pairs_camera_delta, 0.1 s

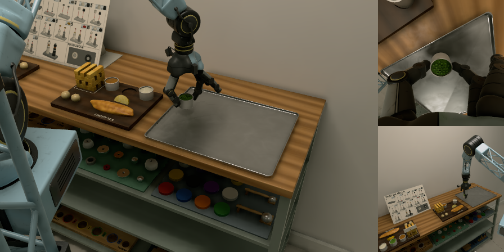R -11 -97 1276, 2 79 61, 83 -36 43, 48, tips 0 -37 176, 30 116 164, 0 34 178, -30 117 164. Camera 1600, 1 -80 -60

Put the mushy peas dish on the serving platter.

position x=-35 y=-41 z=-9 rotation rx=-0.1 ry=+0.0 rz=+0.0 grip=-15 thumb thumb_x=+0 thumb_y=+5 thumb_z=-1 index index_x=+0 index_y=-8 index_z=+5 middle middle_x=+0 middle_y=-8 middle_z=-2 ring ring_x=+0 ring_y=-8 ring_z=+6
